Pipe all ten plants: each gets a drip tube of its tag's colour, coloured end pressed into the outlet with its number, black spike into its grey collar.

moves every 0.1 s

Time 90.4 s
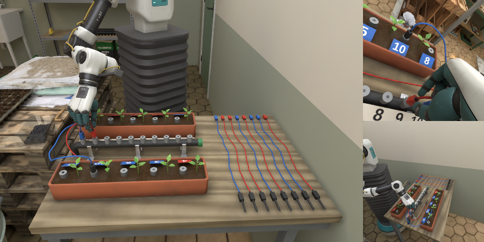C533 R426619422500600500475501403002t515534624i516559625m506544574r490540566l479539559e393580516

R501498501500509501500
R500499501500505501500t500503500
R500500500500502500500t500499500
R501502501t501507498i502491497m500500499r500500499l500500499
R501503501t500502500i500499500m500500501r500500501l501500500
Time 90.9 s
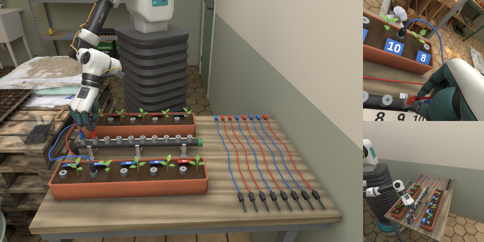C533 R426620422500600500467500406000t515537624i516554625m506544574r490540566l479539559e396582516

R501505502t501510497i502490496m500500499r500500499l500500499
R501507502t502521491i504479490m500500497r500500497l500500498
R501510502t503529485i506471483l500500497
R501513503t503529486i506471484m500500497r500500497
R500516503m500500497r500500497l501501498
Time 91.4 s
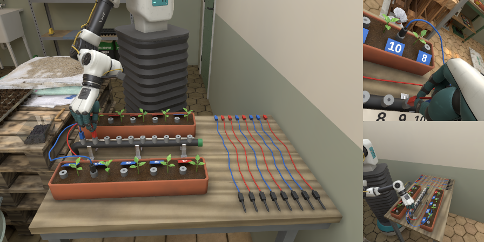C533 R426621422500600498467498405000t516539623i517553625m506544571r490540563l479539556e397583517

R500518504m500500497l501501498
R500519505t503526488i506473486m500500497r500500497l501501498
R500517505t503523490i505476488m500500497r500500497l500500498
Rt502521491i504478489m500500497l500500498
Rt502519493i504480491m500500497r500501498l500500498
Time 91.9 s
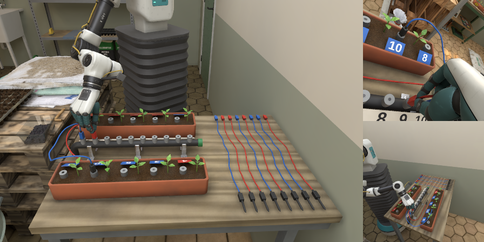C533 R426622422500600497467497405000t516539623i516553625m506544566r490540559l479540553e397584518

Rt502518493i504481491m500500497l500501498
Ri503481492m500501498r500501499
Rt501517493r499501499
Ri503482492
R501516504t500511496i501488495m500500502r500500501l500500501
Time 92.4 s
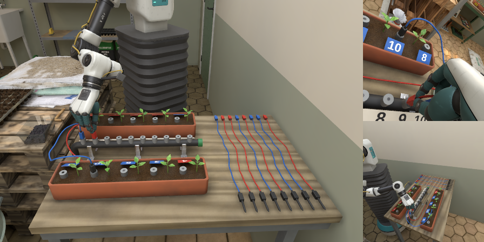C533 R425622422500600497467497406000t518539623i519553625m507545563r490541557l478541551e397584518

R502515504t498500499i498500498m500499507r500501504l501499505
R502512503502500500500t497491501i496510501m500500508r500499505
R501508503t498490501i497512501m500500506l501498506
R500502503501500500500t499489502i497513502r500498504l500499504
R500496502t500495501i497515503m499500504
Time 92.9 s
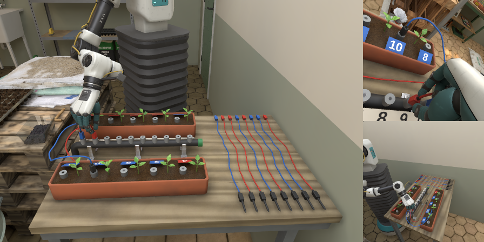C533 R426623422500600498467498406009t515530624i516562625m507544571r490540563l479539558e396584518

R502485500499500500500t500499501i498507501r500500502l500500502
R503476500t500501500i500499500m500500504r500500502l500500501
R505471500m500499501
R508470498500501498500m500499500r500500501
R516474495500502495500i500498500
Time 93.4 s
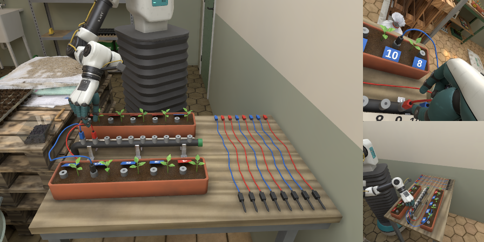C533 R427612421501600497467498406011t515529625i515566626m506544575r490540566l479539560e394581515

R525479492500502493500
R534488489500500490500
R540494487500500488500
R542498487500500488500
R542499486499500488500
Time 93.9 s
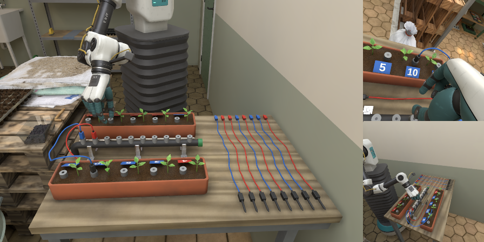C533 R445606416519598497465504406010t515529625i515565626m506543575r490540566l479539560e409585509

R540501487499499488500
R538505488499500488500
R531515491499500489500
R523526493500501490500
R512537497501502492500
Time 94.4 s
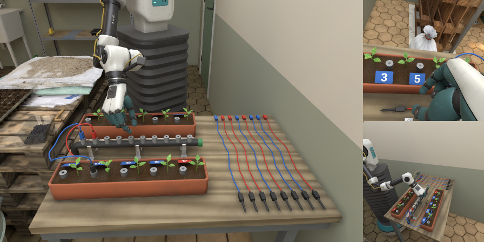C533 R463613410538593497467510406010t515529625i515565626m506543575r490540566l479539560e423587507

R505542499502502493500
R501543501502502495500
R501538501501501497500
R501531501500501498500
R501523501
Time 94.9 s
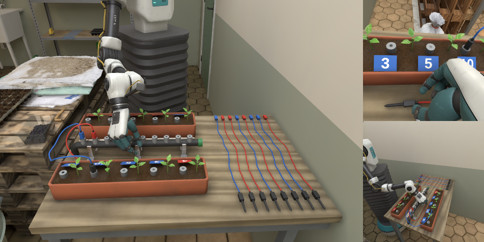C533 R465634409545589499466516407010t515529625i515565626m506543575r490540566l479539560e426589510

R500514501
R500508502
hold
R500500501
hold
hold
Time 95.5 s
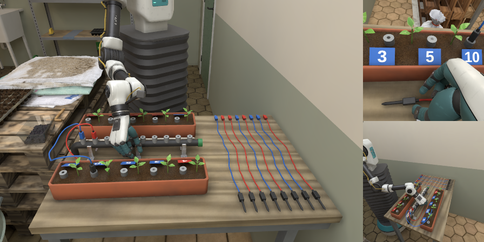C533 R465638409545589498465516408010t515529625i515565626m506543575r490540566l479539560e427590511

hold
hold
R501498502
hold
R501498502
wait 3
R502501500499499500500
R504505500498498500500
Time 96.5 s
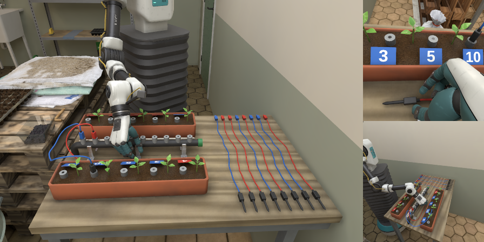C533 R465639409546589498466515407010t515529625i515565626m506543575r490540566l479539560e427590511

R506509499497497499500
R507512498497496499500
R507512498497497500500
R506510499498498500500
R505506501
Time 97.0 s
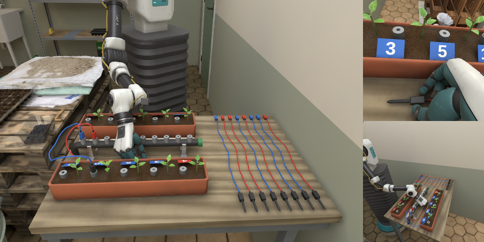C533 R468645408546589497471512405010t515529625i515565626m506543575r490540566l479539560e431590511

R503503501
hold
R501500501
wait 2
Rt500505500i501494500
hold
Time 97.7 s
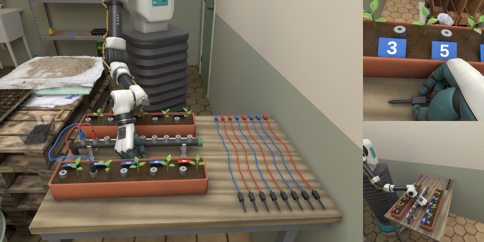C533 R469646408546588496471511405009t515530625i515563626m506543575r490540566l479539560e432590511

Rt500505500i501494500
Ri500496500
Rt501512496i502487496m500500498r500501499l500500499
Rt502524490i504476489m500500497r500500497l501500497
Rt503529487i505472486m500500497
